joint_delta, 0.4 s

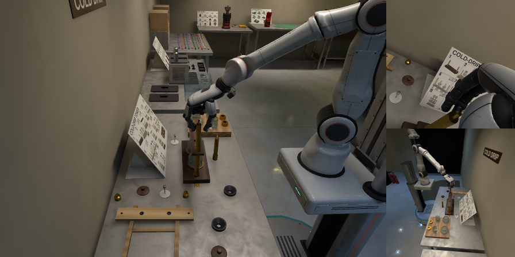R joints 25 -5 131 13 21 -31, 522 -172 306, 0 -1 -100, 96 -27 0, 31, tips 21 41 177, 34 93 178, 8 92 178, -14 57 93, -30 56 84. Torso joints 553. Base. Camera 618 702 840, -7 -85 -53, -100 6 3

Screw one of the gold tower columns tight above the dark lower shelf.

R550529470706603102499t500501500m500500500r500500499l500500499 B500500500
